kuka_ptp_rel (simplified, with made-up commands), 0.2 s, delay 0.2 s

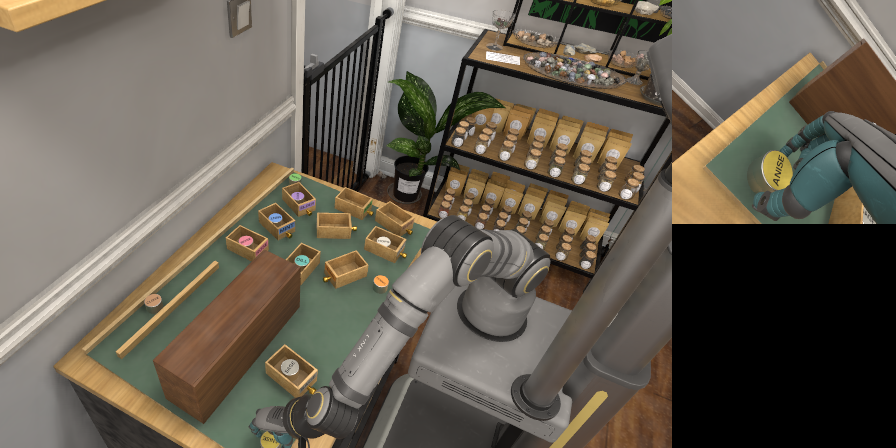R joints -62 47 7 88 -60 45 109, 348 436 33, 0 0 -100, 100 0 0, 28, tips 12 11 104, 12 68 105, 5 36 62. Torso joints 481. Base. Camera 119 760 939, 29 -68 -68, -89 -45 7

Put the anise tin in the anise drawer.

PTP_REL {A1 0.07, A2 0.25, A3 0.07, A4 -0.49, A5 0.12, A6 0.14, A7 -0.28}
GRIP(23.8)
SET_thumb({thumb_x 0.9, thumb_y 4.7, thumb_z -0.1})
SET_index({index_x 1.0, index_y -4.4, index_z 0.0})
